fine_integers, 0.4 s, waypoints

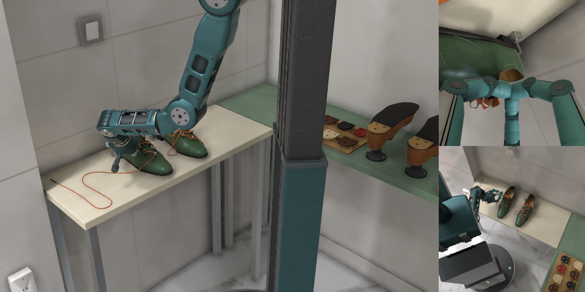R 412 -323 93, 20 -86 -47, 63 -26 73, 0, tips 0 -8 137, 3 2 137, -8 5 137. Base. Camera 149 1215 934, -4 -87 -49, -100 5 -1
41166,-32330,9258,19025,8196,-2241,0,0,-824,13669,307,177,13727,-809,467,13698,0,0,0

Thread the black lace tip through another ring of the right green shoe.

42557,-28822,7925,18136,13299,-3233,0,0,-355,13431,-46,20,13286,-228,107,13346,-12,0,3
